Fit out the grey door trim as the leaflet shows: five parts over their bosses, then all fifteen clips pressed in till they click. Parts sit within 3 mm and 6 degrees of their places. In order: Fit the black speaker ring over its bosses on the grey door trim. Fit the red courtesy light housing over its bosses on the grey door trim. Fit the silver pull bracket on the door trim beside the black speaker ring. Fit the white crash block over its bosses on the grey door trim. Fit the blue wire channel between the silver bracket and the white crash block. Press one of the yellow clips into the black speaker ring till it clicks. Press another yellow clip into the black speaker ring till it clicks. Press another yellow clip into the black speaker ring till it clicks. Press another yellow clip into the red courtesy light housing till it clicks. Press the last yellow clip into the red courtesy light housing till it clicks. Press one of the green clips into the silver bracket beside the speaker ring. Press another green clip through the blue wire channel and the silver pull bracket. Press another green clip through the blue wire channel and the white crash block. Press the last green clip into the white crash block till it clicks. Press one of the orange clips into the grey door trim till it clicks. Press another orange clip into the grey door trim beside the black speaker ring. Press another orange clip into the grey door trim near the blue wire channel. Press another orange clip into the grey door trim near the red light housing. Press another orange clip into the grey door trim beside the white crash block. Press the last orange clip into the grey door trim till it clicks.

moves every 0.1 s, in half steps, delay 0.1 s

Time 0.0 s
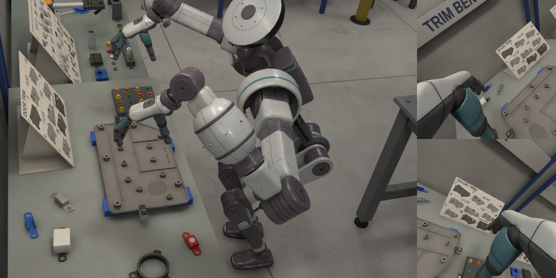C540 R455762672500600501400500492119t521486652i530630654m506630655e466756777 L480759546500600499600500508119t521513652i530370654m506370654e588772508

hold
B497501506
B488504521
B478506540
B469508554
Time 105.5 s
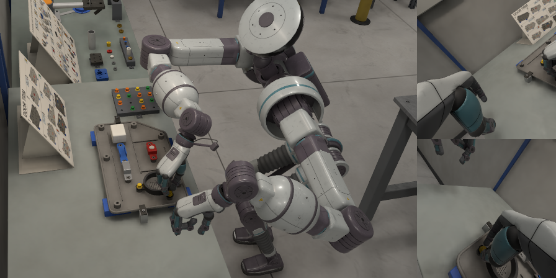C540 R501821558500600501429500430003t520542653i524574655m509555579e475765683 L520794490499600500599501514029t522476653i522407655m509446592e642797507

R498450504500502500500t501493500m500499509e502470503
R495438514500504500500m500499506e501462512
R487444547500510500500m500497506e493464538
R476460582500516500500m500498505e482476570
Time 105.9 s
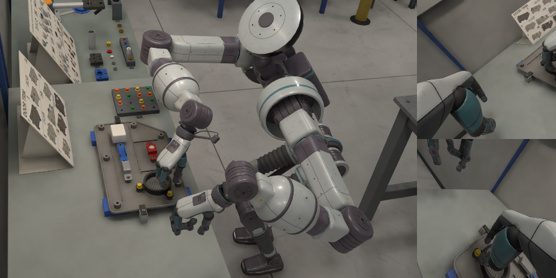C540 R500810560500600500428500431014t521534653i523583655m509554586e474757687 L520794490499600500599501514029t522476653i522407655m509446592e642798507

R467480606500518500500m500499504e478488591
R462492614502518499500e479490600
R464500616502518499500m500501502e483494602
R465502615502518499500e487498604
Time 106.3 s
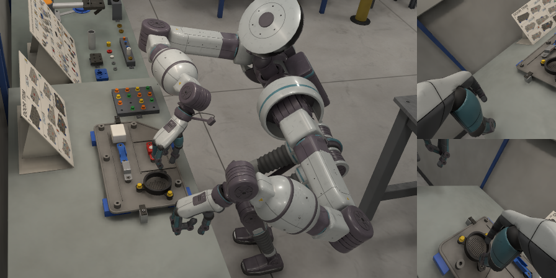C540 R495806578500600500420499439013t521534653i523583655m509552590e471755701 L520794490499600500599501514029t522476653i522407655m509446592e642798507

R467500614503518500500m500501502e491498603
R465500615503518500500m500501502e497498601
R465502615502520499500e501502603
R465502615502520499500e505504611
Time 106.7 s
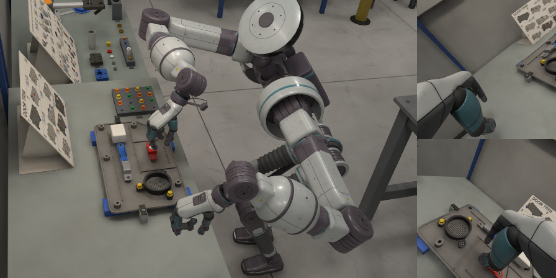C540 R487806605499600499413499451014t521534653i523583655m509554593e469755729 L520794490499600500599501514029t522476653i522407655m509446592e642798507

R465502615503518498500e510504612
R465500615504518499500e516500610
R465502615503518500500e522504608
R465502615503520500500e526508610
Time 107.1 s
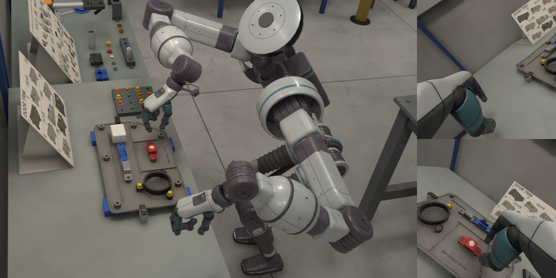C540 R481806625500600500408500462014t521534653i523583655m509554593e471756746 L520794490499600500599501514029t522476653i522407655m509446592e642798507

R465504615502520499500e533508610
R464498613502518499500e541504609
R465500615502518499500e546508610
R465500615503518500500e551508606
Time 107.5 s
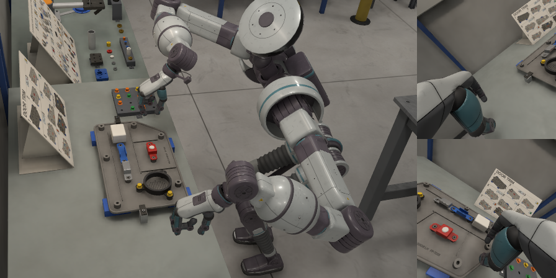C540 R474806649500600500403500474014t521534653i523583655m509554593e478757769 L520794490499600500599501514029t522476653i522407655m509446592e642797507

R467500614503518500500e556510603
R467500614503518500500e561512599
R467506614502520499500e564518594
R466516612502520499500e567520587
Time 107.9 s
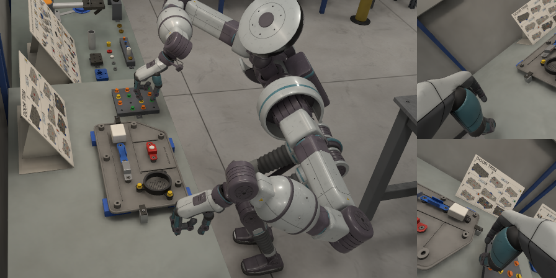C540 R467806675500600500401500488014t521534653i523583655m509554593e493761796 L520794490499600500599501514029t522476653i522407655m509446592e642798507

R467530604501518502500e566524580
R473548592501516502500e561532569
R481560569500514500500e546536548
R487562547502514499500e527530530
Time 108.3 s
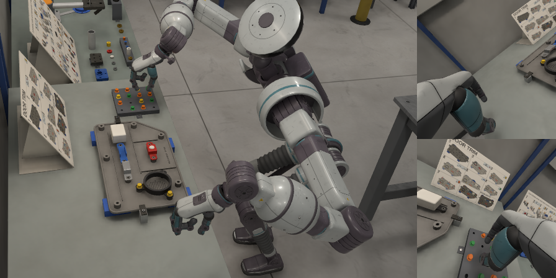C540 R461812694500600500400500500014t521534653i523583655m509554593e503765808 L520794490499600500599501514029t522476653i522407655m509446592e642798507

R492556523e510522510
R498544507
R500526500
R502514499
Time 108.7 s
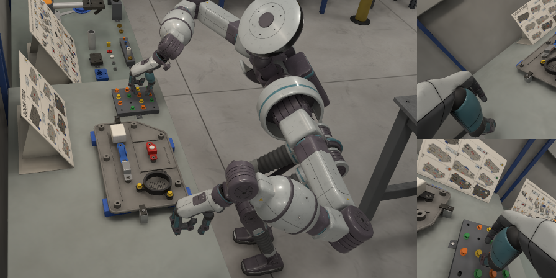C540 R459823700501600500400501506014t521534653i523583655m509554593e507770812 L520794490499600500599501514029t522476653i522407655m509446592e642798507

hold
hold
hold
R500516500t500504500i500496500
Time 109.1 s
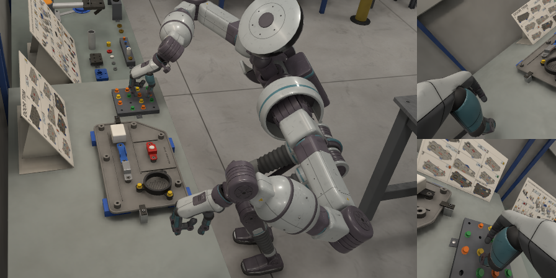C540 R459825700501600501400501506014t521534653i523583655m509554593e507771812 L520794490499600500599501514029t522476653i522407655m509446592e642798507

R503530500500500503500t500506500i500495500
R503534500i501495500
R500524500t500505500i501494500
Rt500505500i501495500
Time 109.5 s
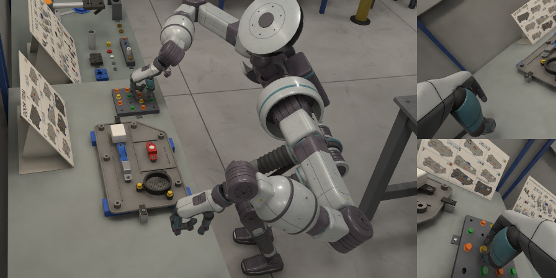C540 R460830700500600501400500506006t521540653i524577655m509554593e507774812 L520794490499600500599501514029t522476653i522407655m509446592e642798507

R500504500t500505500i500495500
Rt500506500i500494500
Rt500503499i500496499m500500499
Rt501506497i501493497m500500497
